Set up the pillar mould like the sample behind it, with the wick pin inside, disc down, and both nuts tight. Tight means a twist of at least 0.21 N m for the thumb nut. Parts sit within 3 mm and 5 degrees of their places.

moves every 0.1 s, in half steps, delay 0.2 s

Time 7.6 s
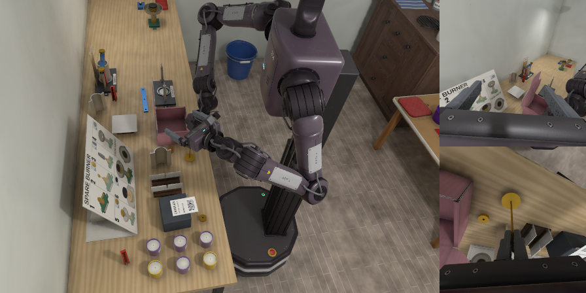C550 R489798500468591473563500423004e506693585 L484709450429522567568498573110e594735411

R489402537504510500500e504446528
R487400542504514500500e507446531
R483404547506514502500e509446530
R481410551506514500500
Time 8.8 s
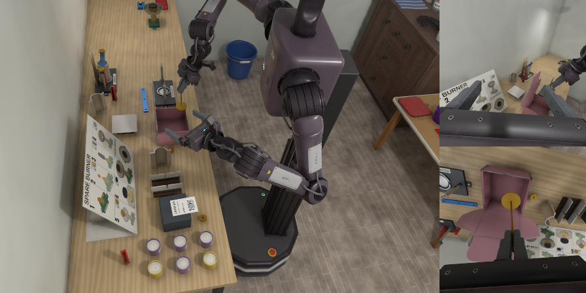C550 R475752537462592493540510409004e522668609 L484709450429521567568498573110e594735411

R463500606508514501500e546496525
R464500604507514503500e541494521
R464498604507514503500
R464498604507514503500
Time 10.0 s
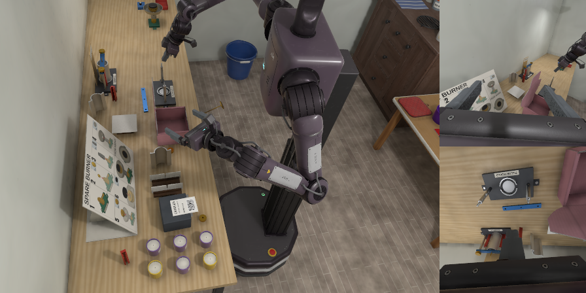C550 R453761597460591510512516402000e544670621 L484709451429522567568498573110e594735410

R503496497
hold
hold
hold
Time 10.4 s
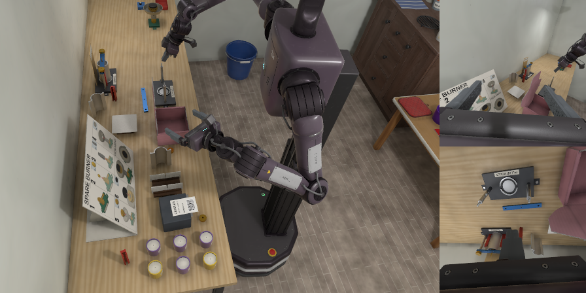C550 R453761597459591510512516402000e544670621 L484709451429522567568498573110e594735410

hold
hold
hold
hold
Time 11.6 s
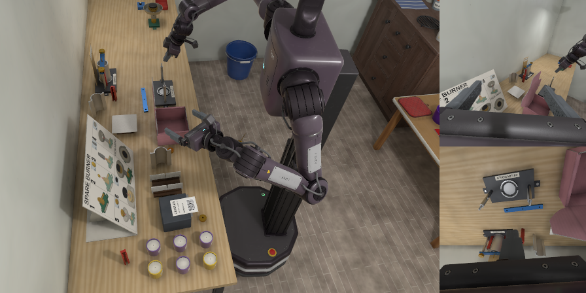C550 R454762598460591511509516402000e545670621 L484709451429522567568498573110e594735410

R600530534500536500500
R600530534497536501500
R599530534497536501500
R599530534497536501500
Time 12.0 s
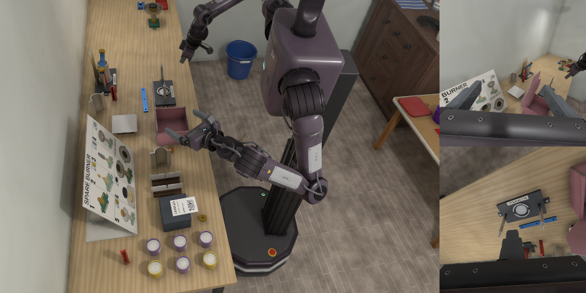C550 R473768605464591520485516402000e558670624 L484709451429522567568498573110e594735410

R599530534497536501500e562492497
R600530534497538501500e562494497
R599530532497536501500
R601530533497536501500
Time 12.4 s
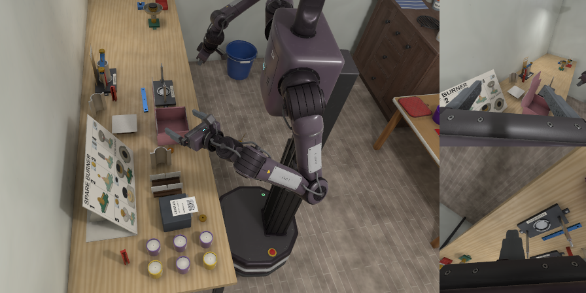C550 R498776615471591528456513411000e572668625 L484709451429522567568498573110e594735410

R601530533497536501500
R596528530497536501500e543488490
R578522525500528500500e536496491
R555514518500520500500e522496494
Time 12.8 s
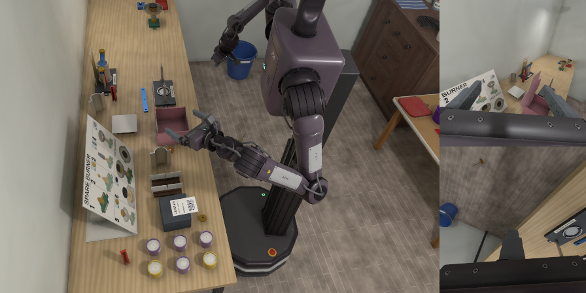C550 R520783623479592533432511427000e584665623 L484709451429522567568498573110e594735410

R529506508500510500500
R511502500
hold
R501498498
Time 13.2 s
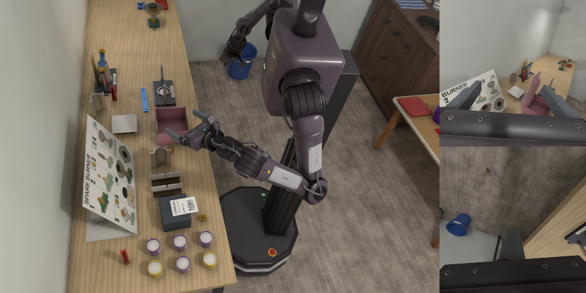C550 R530786626483592535424510436000e589664621 L484709451429522567568498573110e593735410

hold
hold
hold
R502498496
hold
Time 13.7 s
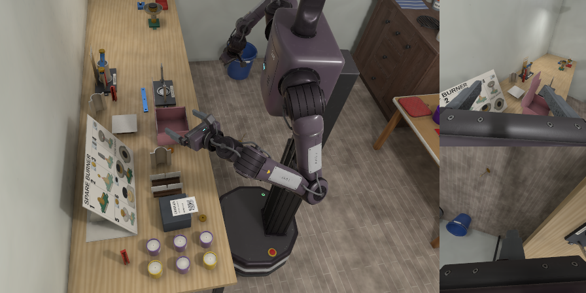C550 R530786626483592535424511436000e589664621 L484709451429522567568498573110e594735410

hold
hold
hold
B499499500
B496495500
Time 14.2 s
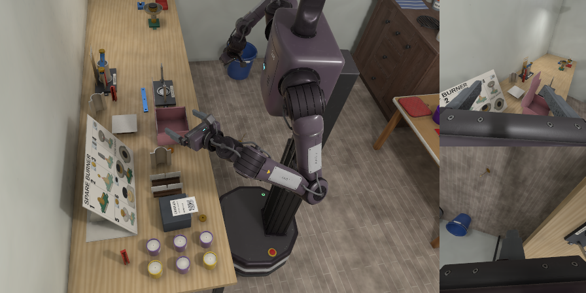C550 R529786626483592535424511436000e589664621 L484709451429522567568498573110e593735410

B493489500
B489483500
B484477500
B480472501
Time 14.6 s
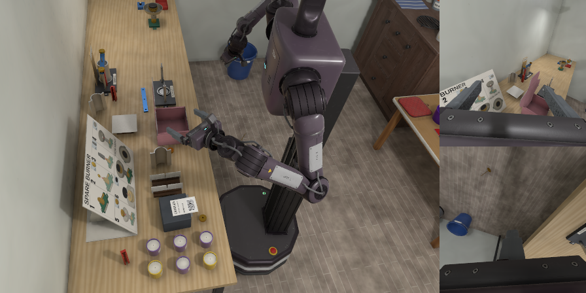C550 R531785628483592536424511436000e591664624 L486709453429521567568498573110e595735413

B477468501
B475463500
B472459500
B469455501
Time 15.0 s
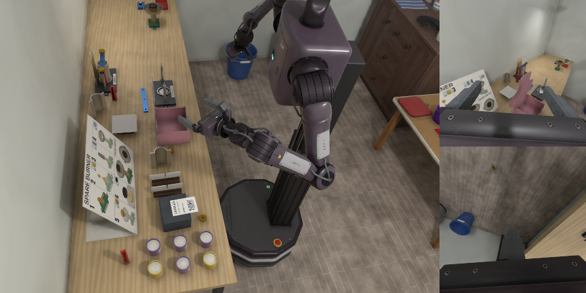C550 R540786642483592535424511436000e598664636 L495709467429522567568498573110e603735425

B466452501
B464448501
B463446501
B461444501
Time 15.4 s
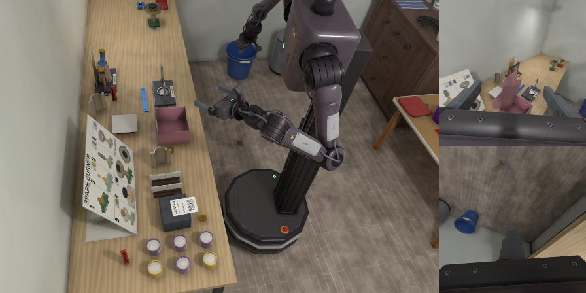C550 R552786663483592535424511436000e610664656 L507709488429522567568498573110e615735445

B460443500
B460442500
B460442501
B460442501
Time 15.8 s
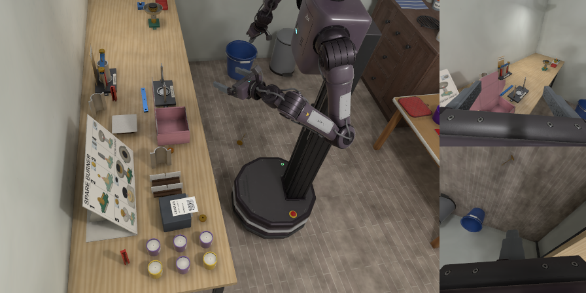C550 R568786690483592535424511436000e626664682 L523709514428522566568498574110e631735471

B460443501
B461444501
B463446501
B465449500
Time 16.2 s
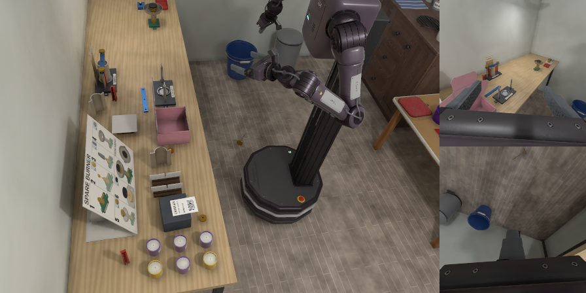C550 R583786717483592535424511435000e641664709 L539709541428522566567498574110e647735498

B466452500
B468455501
B472459501
B475463500
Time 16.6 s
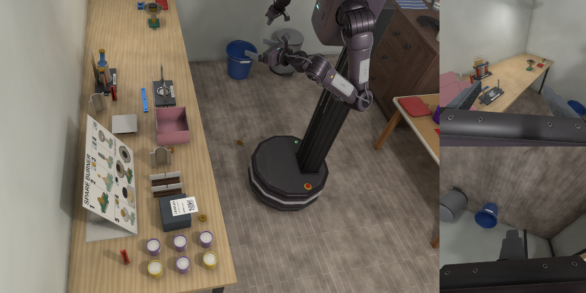C550 R596786737483592535425510435000e655664733 L552709562428522566567498574110e662735522

B478467500
B481472501
B484478501
B488484500
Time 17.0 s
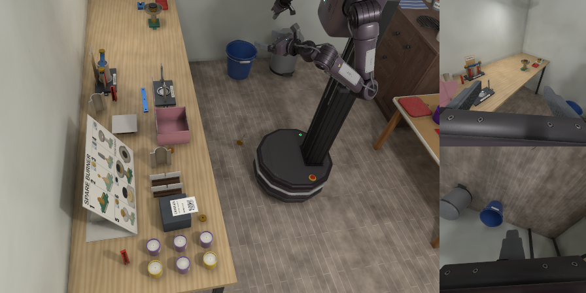C550 R607786756483592535425510435000e666664751 L563709581428522566567498574110e672735540

B492489500
B496494500
hold
hold
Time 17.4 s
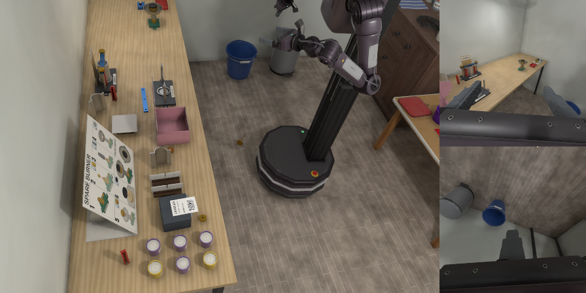C550 R611786763482592535425510435000e670664759 L568709587428522566567498574110e677735548

hold
hold
hold
hold
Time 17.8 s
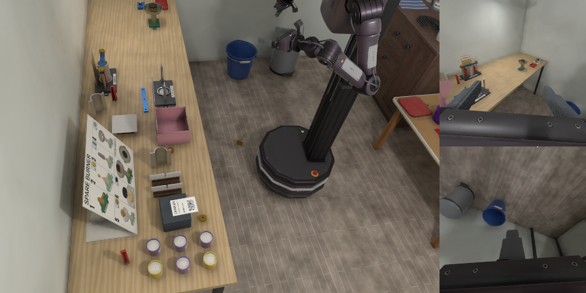C550 R611786763483592535425511435000e671664759 L567709587428522566567498574110e678735548

hold
hold
hold
hold
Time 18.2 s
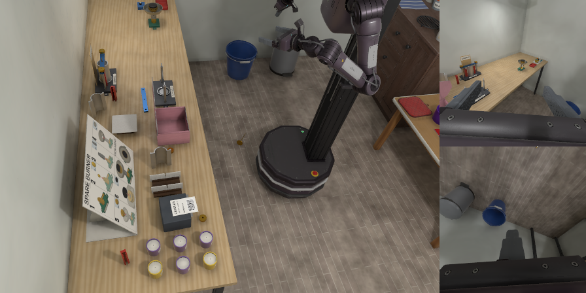C550 R611786763483592535425511435000e671664759 L568709588428522566567498574110e678735548

R503502499 L503502497
R503508499e500510500 L505508498e500510500
R503514499e503518499 L504516500e498520499
R503520499e503524499 L503522499e498526499
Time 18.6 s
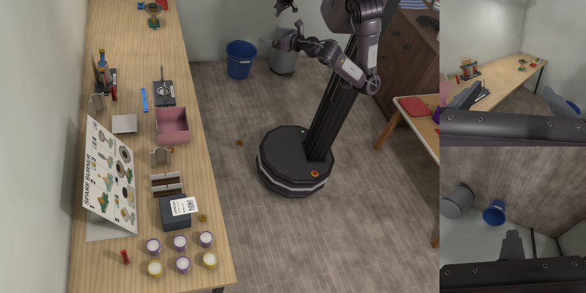C550 R611786763483592535425511435000e670664760 L567709587428522566567498574110e678735548

R503526497e500530500 L502526496e498528499
R503534497e500536500 L502534496e498534499
R501538498e500540500 L503540497e502540501
R501544498e496542500 L503544499e504542502
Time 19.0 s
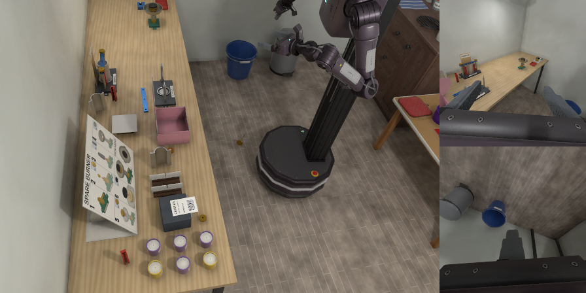C550 R611792763483592535425511435000e671669760 L567715587428522566567498574110e678741549

R503548499e490544503 L503548499e507542505
R504546500e493542501 L503546497e505540504
R503538499e500540500 L503540497e500540500
R501538498e500540500 L503540497e500540500
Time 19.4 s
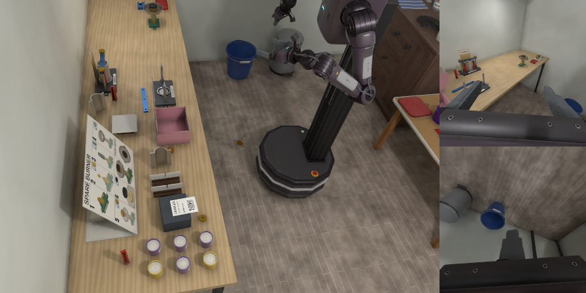C550 R611803763483592535425511435000e669678760 L568726588428521566567498574110e678750549

R503538499e498540499 L503540497e500540500
R503538499e498540499 L503540499e500540500
R501536498e503540499 L503538499e497540497
R501538498e503542499 L501538498e497542497
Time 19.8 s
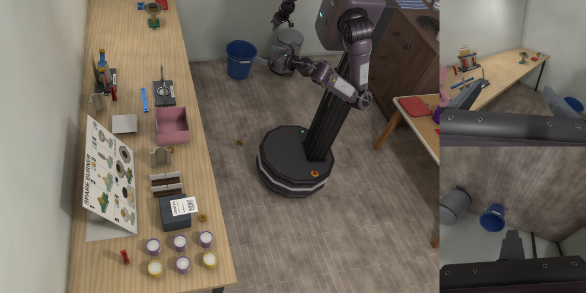C550 R611811763483592535425511435000e669687760 L568734587428522566567498574110e679758550

R503540499e500542500 L502540496e498542499
R503542499e497542501 L503542497e502542501
R503540499e500542500 L503540499e500542500
R503536499e503540499 L503538499e498542499
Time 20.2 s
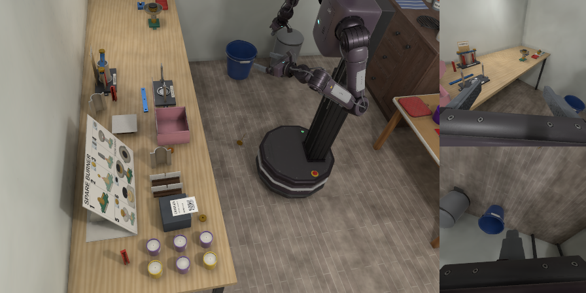C550 R611821763483592535425511435000e669696760 L568744587428522566567498574110e679768549

R502538496e500540500 L503540499e500542500
R502540496e500542500 L503540497e500540500
R501538498e500540500 L502538496e498540499
R502536501e500538500 L501538498e498540499
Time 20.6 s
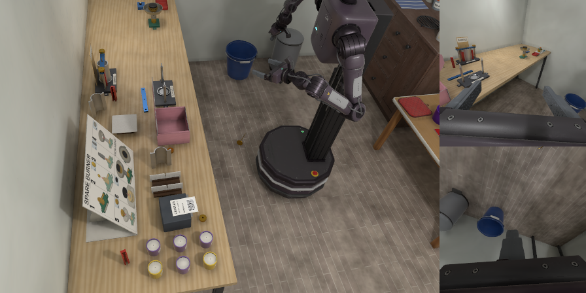C550 R611829763483592535425511435000e669705760 L568752588428522566567498574110e679777549

R503536499e500540500 L503538499e499540497
R503540499e500542500 L503542499e500540500
R503540499e500542500 L503540497e500540500
R501538498e500540500 L503538497e498540499
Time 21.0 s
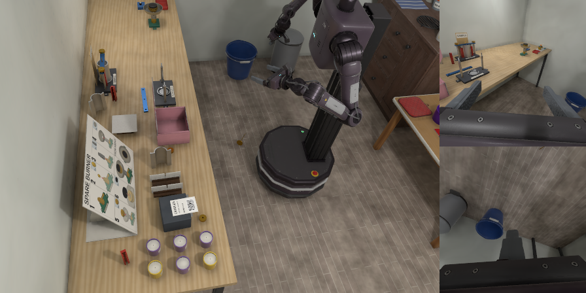C550 R611839763483592535425511435000e669714760 L568762588428522566567498574110e679786549

R501540498e498540499 L503540499e500540500
R501538498e500540500 L501540498e500540500
R501536498e502540501 L501538498e498540499
R503538499e500540500 L503540499e500540500
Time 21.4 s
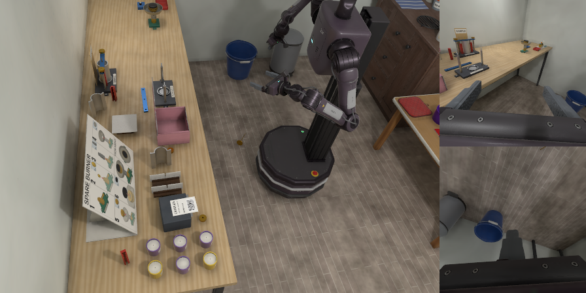C550 R611847763483592535425511435000e669724760 L568770588428522566567498574110e679795549

R503538499e500540500 L503538499e498540499
R501538498e500540500 L503538497e498540499
R501538498e500540500 L502540496e500540500
R503538499e500540500 L501540498e500540500
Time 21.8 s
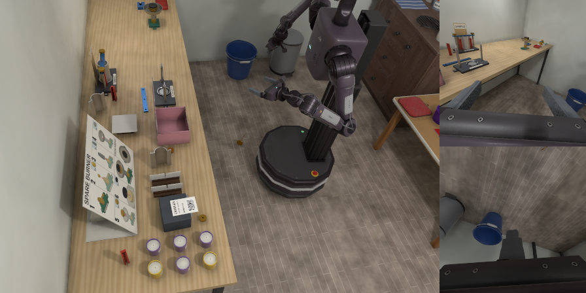C550 R611857763483592535425511435000e669732760 L568780588428522566567498574110e679804549

R502536501e500540500 L503538499e498540499
R500538500e500540500 L503540499e500542500
R501540498e500542500 L503540499e500540500
R503540499e500540500 L501540498e500540500
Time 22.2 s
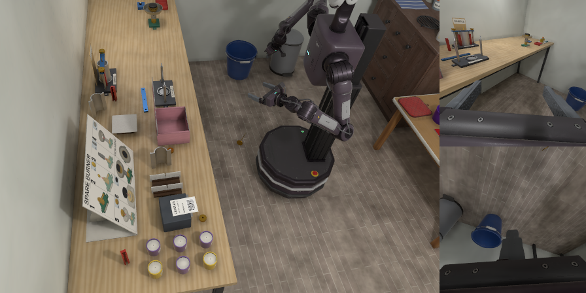C550 R611866763483592535425511435000e669741760 L568789587428522566567498574110e679813549

R503536499e500538500 L501536498e499540497
R501538498e500540500 L503538499e498540499
R501538498e500540500 L503538497e500540500
R501536498e500540500 L503538497e500540500
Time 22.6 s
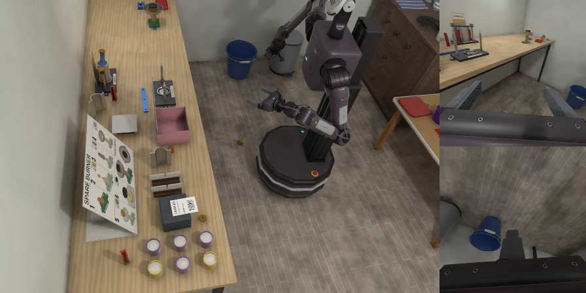C550 R611875763483592535425511435000e669750760 L568798588428522566567498574110e679822549

R503532499e505538498 L501534498e497540497
R503528499e510536496 L501528498e492540493
R501520498e508530497 L503522499e493532495
R501514498e503520499 L503516499e498520499
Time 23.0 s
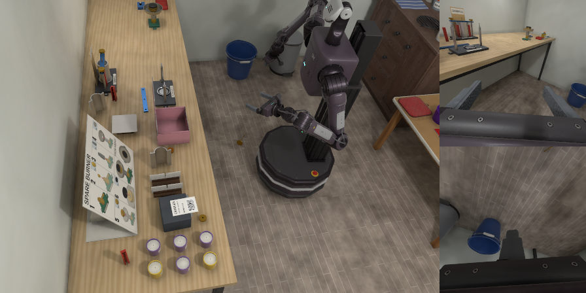C550 R611883763483592535425511435000e670759760 L568806587428522566567498574110e678830549

R500508500e497510501 L501508498e500508500
hold
hold
hold
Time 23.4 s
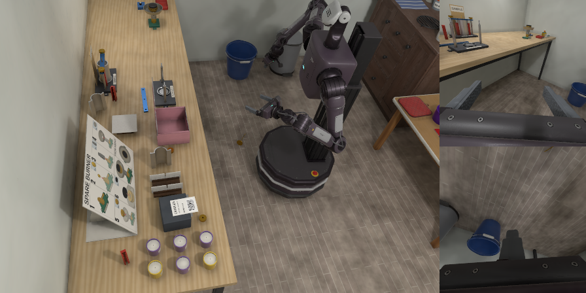C550 R611886763483592535425511435000e671764759 L568809587428522566567498574110e677835548

R501502498 L503504499
R501506498e500508500 L503508499e502508501
R503512499e502516501 L503514499e500516500
R501518498e502522501 L503518499e498522499
R501524498e500528500 L501524498e498528499
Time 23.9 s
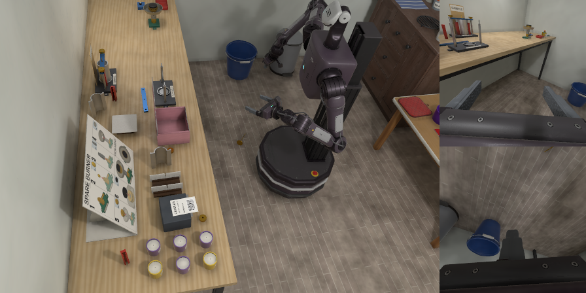C550 R611887763483592535425511435000e671764760 L568810587428522566567498574110e678836548

R500532500e500534500 L501532498e498534499
R502538501e500538500 L503538499e500538500
R503542499e497540501 L503544499e504540502
R503546499e492542503 L503548499e505540504
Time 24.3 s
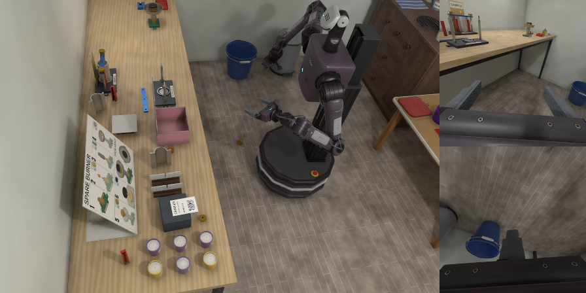C550 R611891763483592535425511435000e671770759 L568814587428522566567498574110e678842548

R501548498e490544503 L501548498e505540504
R501544498e495542502 L501544498e503540503
R502538501e500540500 L503540499e500540500
R502538501e500540500 L503540497e500540500
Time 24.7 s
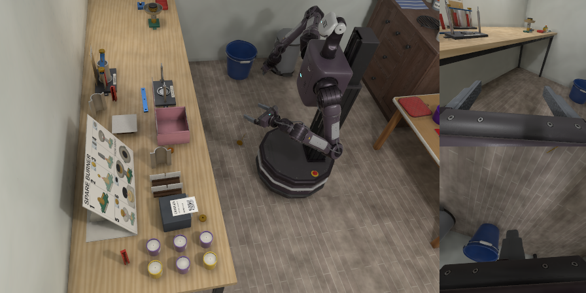C550 R611903763483592535425511435000e669780760 L568826587428522566567498574110e679851549

R501536498e500540500 L501538498e498540499
R501538498e500540500 L501538498e500540500
R500536500e502540501 L503538499e499540497
R500538500e500540500 L503540499e499542497
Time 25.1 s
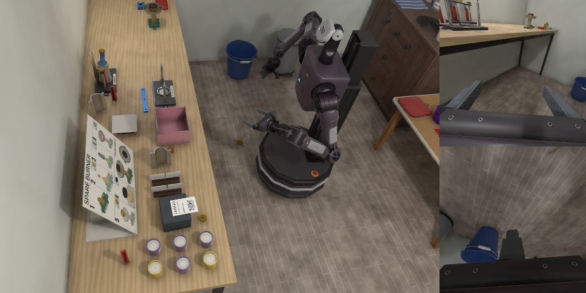C550 R611912763483592535425511435000e669788760 L568835587428522566567498574110e679860549

R503540499e500542500 L501540498e498542499
R503542499e497542501 L501542498e501540503
R500540500e497540501 L503540499e501538503
R500538500e500540500 L503538499e500538500
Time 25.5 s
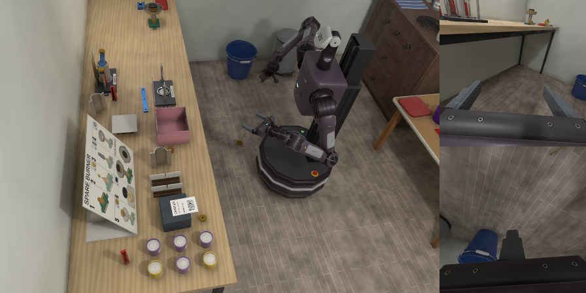C550 R611921763483592535425511435000e669798760 L568844587428522566567498574110e679869549

R501536498e500538500 L501538498e499540497
R501536498e503540499 L501538498e499540497
R501536498e503540499 L501538498e498540499
R502536501e500538500 L503538499e500540500
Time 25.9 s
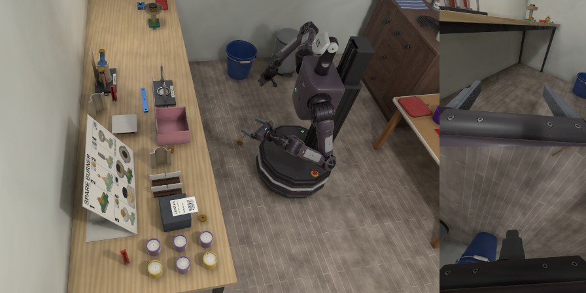C550 R611930763483592535425511435000e669806760 L568853587428522566567498574110e679878549

R500540500e497540501 L503542499e502540501
R501540498e497542501 L503540499e500540500
R500538500e500540500 L500538500e498540499
R502536501e503540499 L500536500e498540499
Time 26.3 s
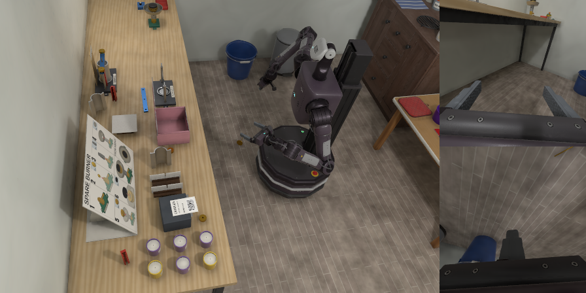C550 R611937763483592535425511435000e669815760 L568861587428522566567498574110e679887549

R503536499e503540499 L501538498e498540499
R501540498e498540499 L503540499e500540500
R500538500e500540500 L503540499e500540500
R500540500e500540500 L501540498e500540500
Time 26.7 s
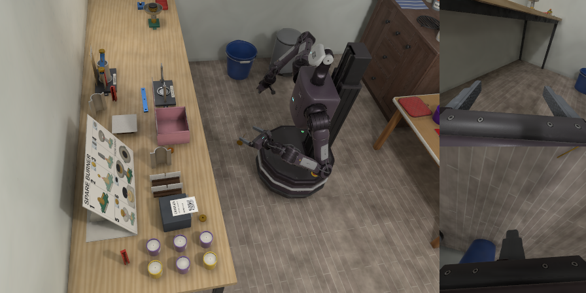C550 R611947763483592535425511435000e669824760 L568870587428522566567498574110e679895549

R501536498e500540500 L501538498e498540499
R500538500e500540500 L501538498e498540499
R500538500e500540500 L503540499e500540500
R500538500e500540500 L502540501e500540500
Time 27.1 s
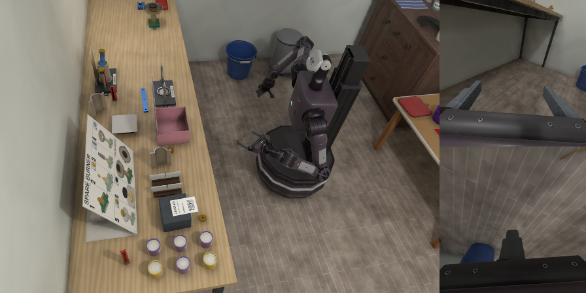C550 R611957763483592535425511435000e669833760 L568880587428522566567498574110e679904549

R501540498e500540500 L500540500e500540500
R503538499e500540500 L501538498e498540499
R500538500e500540500 L501538498e498540499
R500536500e500540500 L501538498e500540500
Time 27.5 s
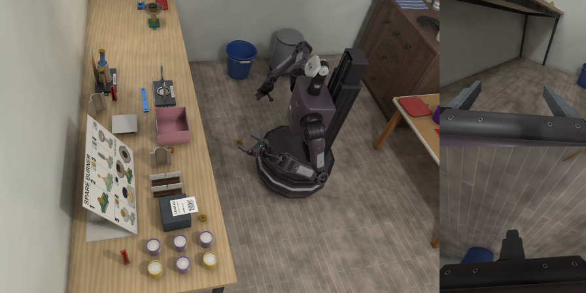C550 R611964763483592535425511435000e669842760 L568887588428522566567498574110e679913549

R500538500e500540500 L501538498e500540500
R503538499e500540500 L503540499e502540501
R500538500e500540500 L502538501e500540500
R500536500e503540499 L500536500e499540497
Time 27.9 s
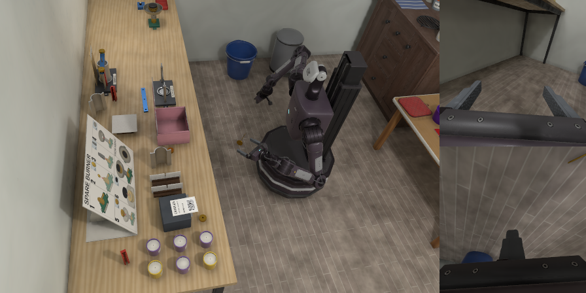C550 R611974763483592535425511435000e669851760 L568897587428522566567498574110e678922549

R500530500e507538499 L501532498e495540496
R500524500e512534496 L501526498e493538495
R503520499e507526499 L500520500e495528496
R501512498e500516500 L502514501e499516497
